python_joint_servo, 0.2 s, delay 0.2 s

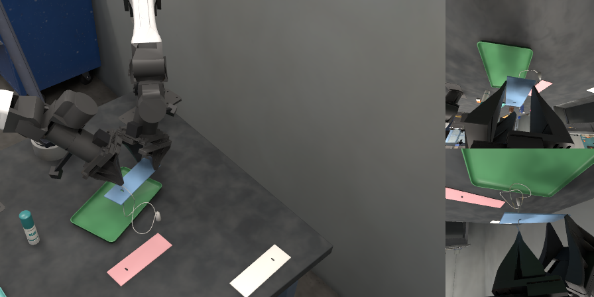R joints 49 -10 125 16 97 3, 322 -24 129, 59 50 -64, -67 74 -4, 0. L joints 39 0 109 50 75 -38, 302 80 104, 10 -42 -90, 98 18 3, 49. Camera 993 -470 997, -46 55 -69, 74 67 4
right.servo_j([0.862, -0.179, 2.174, 0.271, 1.695, 0.049])
right.gripper.move(0.000)
left.servo_j([0.681, -0.004, 1.909, 0.867, 1.303, -0.670])
left.gripper.move(0.049)

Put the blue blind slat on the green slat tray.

right.servo_j([0.868, -0.192, 2.391, 0.101, 1.712, 0.057])
left.servo_j([0.756, 0.060, 2.039, 0.694, 1.320, -0.583])
left.gripper.move(0.039)
